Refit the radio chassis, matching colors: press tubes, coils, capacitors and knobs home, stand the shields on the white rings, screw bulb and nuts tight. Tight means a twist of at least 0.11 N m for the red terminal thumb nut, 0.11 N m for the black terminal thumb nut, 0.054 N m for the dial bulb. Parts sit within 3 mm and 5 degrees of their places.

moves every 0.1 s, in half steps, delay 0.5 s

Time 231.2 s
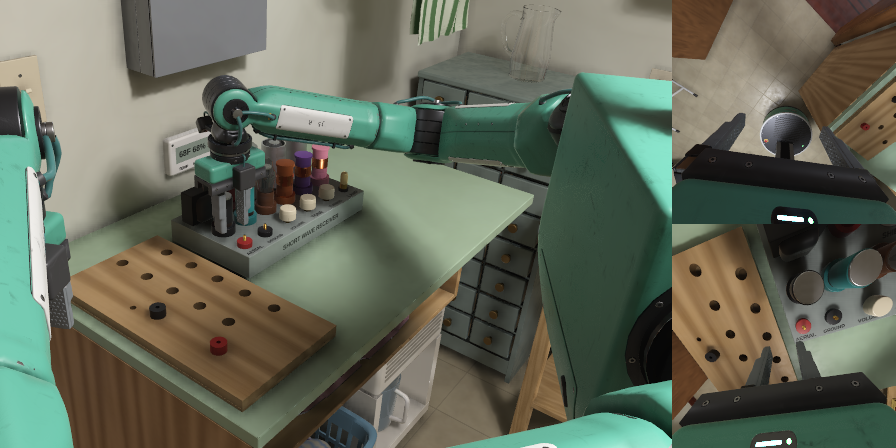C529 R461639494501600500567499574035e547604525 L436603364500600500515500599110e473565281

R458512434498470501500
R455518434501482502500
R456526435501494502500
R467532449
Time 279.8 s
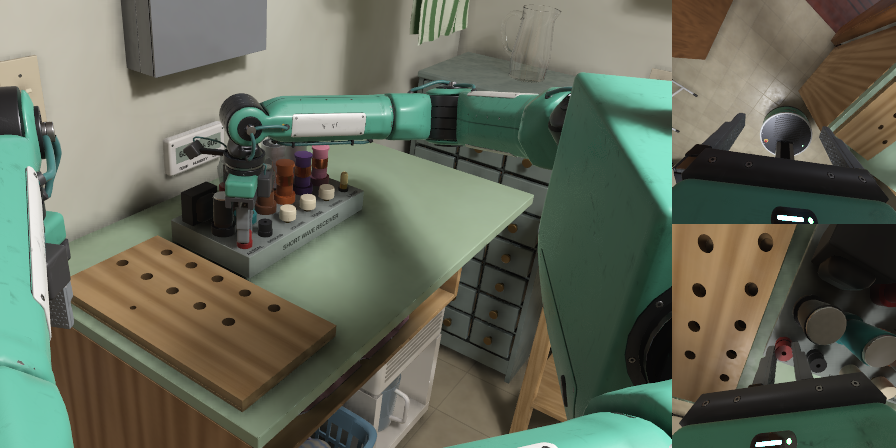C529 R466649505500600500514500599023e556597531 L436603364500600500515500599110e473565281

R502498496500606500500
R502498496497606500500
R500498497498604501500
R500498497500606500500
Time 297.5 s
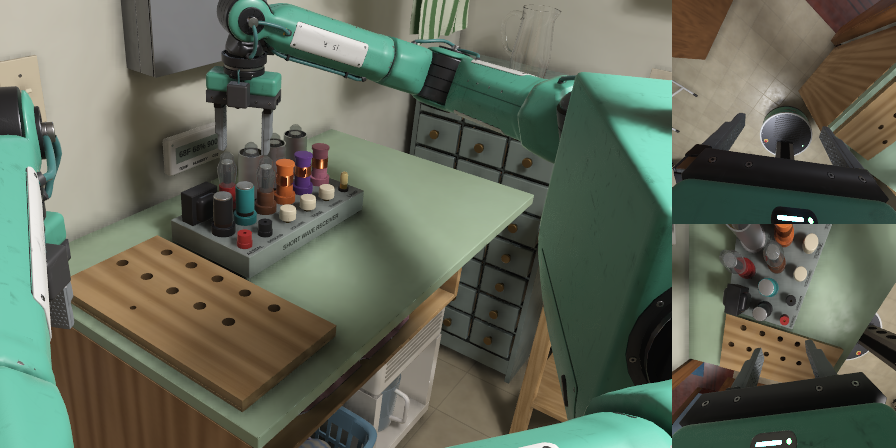C529 R466607505499600499599500486070e551581533 L436603364500600500515500599110e473565281

hold
hold
hold
hold
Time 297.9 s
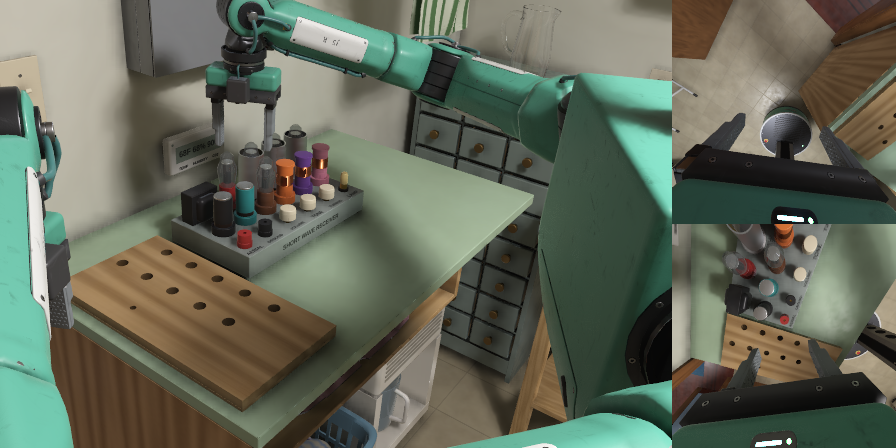C529 R466606505500600499599500486070e551580533 L436603364500600500515500599110e473565281

hold
hold
hold
hold
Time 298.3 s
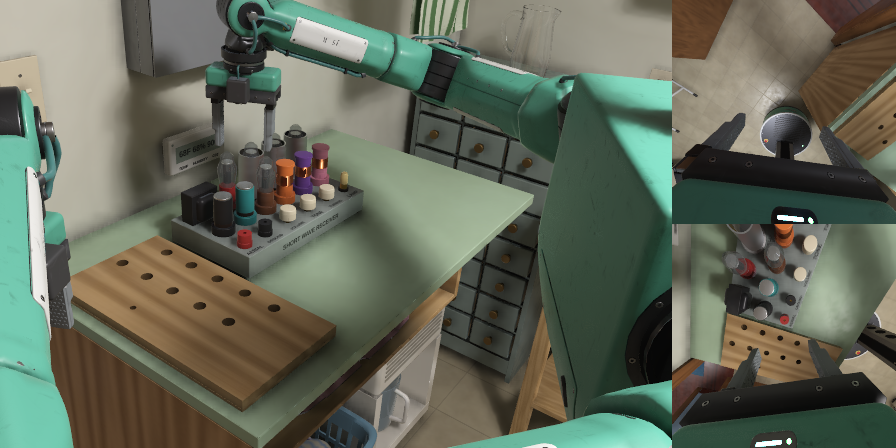C529 R466606505500600499599500486070e551580533 L436603364500600500515500599110e473565281

done
